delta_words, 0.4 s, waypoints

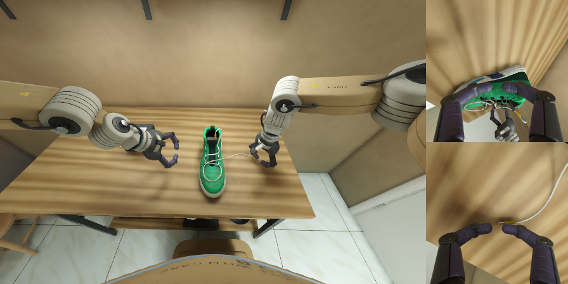R 194 494 336, 0 100 0, -59 0 81, 15, tips 0 -16 130, 0 16 131. L -130 419 323, 43 82 38, 1 -42 91, 15, tips 0 16 130, 0 -16 131. Base. Head 0 48. Camera 521, 0 75 67, 100 0 0

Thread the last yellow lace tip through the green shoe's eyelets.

R left 3 up 7 away 6 ccw 42 open 1t500500500i500501499 L right 0 close 1t500500500i500500500 B500500500 E500499
